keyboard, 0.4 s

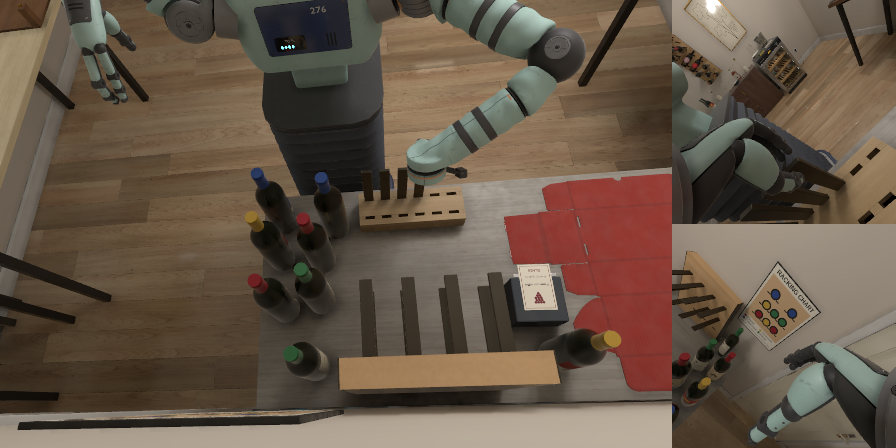R -375 453 461, 0 100 0, 2 0 -100, 81, tips 13 -10 103, 18 89 104, 3 90 105. L 102 921 539, 0 100 0, 1 0 -100, 26, tips 13 -20 105, 18 -58 105, 3 -58 105. Base. Camera 1140, -11 91 39, 99 12 0

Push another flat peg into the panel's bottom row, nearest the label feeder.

L> f44 s1
